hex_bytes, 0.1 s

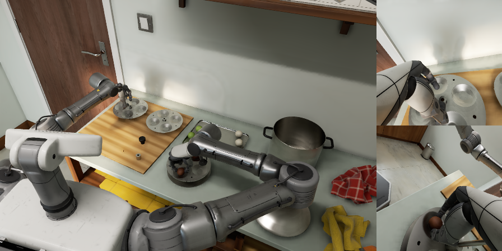R -38 892 785, 2 100 10, -98 0 19, 15, tips 15 27 134, 17 69 135, 7 47 73, -11 45 66. L -319 894 1256, 33 94 -5, -14 0 -99, 18, tips 16 -27 122, 18 -75 123, 7 -47 80, -11 -44 71. Base. Camera 1768, 0 64 77, 100 1 0

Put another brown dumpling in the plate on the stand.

800800800800800800FF68007EF806804813808800800800800800800800800800800800800D30800800800800800800800800800800800800800800800
